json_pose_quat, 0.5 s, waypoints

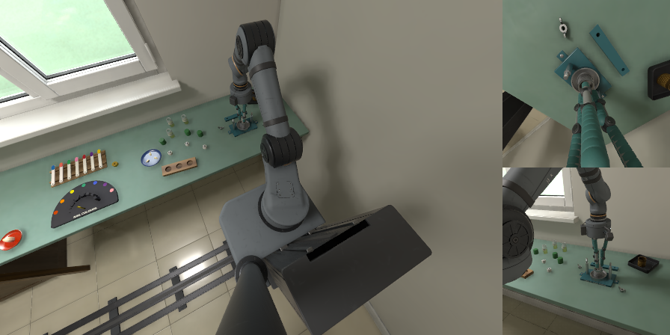R 603 -107 83, -1 0 -100, 100 0 -1, 15. Base. Camera -5 141 800, 39 -19 -90, -44 -90 0
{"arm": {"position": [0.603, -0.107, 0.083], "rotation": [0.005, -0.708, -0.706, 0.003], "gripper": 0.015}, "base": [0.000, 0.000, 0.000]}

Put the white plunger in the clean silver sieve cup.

{"arm": {"position": [0.602, -0.107, 0.071], "rotation": [0.005, -0.708, -0.706, 0.002], "gripper": 0.000}}
